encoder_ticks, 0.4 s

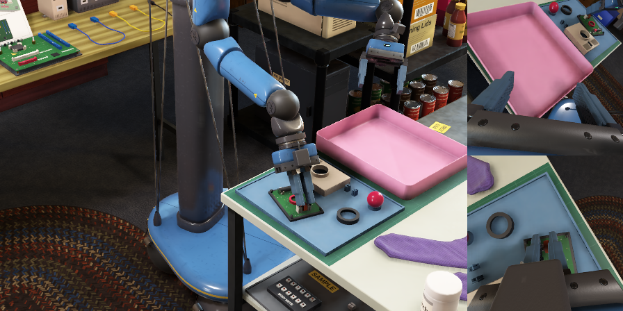R joints 26 -12 97 -8 -49 15, 438 -403 48, 48 -36 -80, -60 -80 0, 14. L joints 0 -10 105 49 -78 114, 431 61 133, 25 -74 -62, -91 -41 13, 94. Torso joints 751. Base. Camera 1014 -1709 1093, -42 72 -55, 86 51 0
2338,1908,3154,1952,1491,2222,14,2048,1929,3240,2602,1156,3345,94,751,0,0,2048

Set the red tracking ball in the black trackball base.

2336,1904,3179,1953,1470,2221,18,2048,1929,3240,2602,1156,3345,94,751,0,0,2048
